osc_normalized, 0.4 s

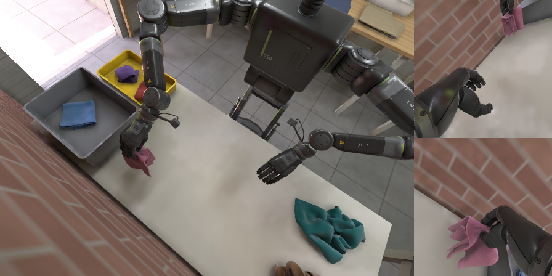R 636 -224 174, 33 1 -94, 94 2 33, 6, tips 8 41 122, 22 61 125, 4 63 126, -13 58 122, -27 57 109. L 377 202 152, 22 -10 -97, -90 37 -24, 49, tips 15 -15 124, 21 -79 125, 4 -80 126, -13 -79 121, -27 -82 109. Base. Camera 719 106 892, -38 -20 -90, -60 80 7

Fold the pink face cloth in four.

[-0.016, -0.002, -0.140, -0.001, -0.038, -0.011, 1.00, 0.000, 0.000, 0.000, 0.000, 0.000, 0.000, 0.000, 0.000, 0.000, 0.000, 0.000, 0.000, 0.000, 0.000, 0.000, 0.000, 0.000, 0.000, 0.000, 0.000, 0.000, -0.04, 0.000, 0.000, 0.000, 0.000, 0.000, 0.000, 0.000, 0.000, 0.000, 0.000, 0.000, 0.000, 0.000, 0.000, 0.000, 0.000, 0.000, 0.000]
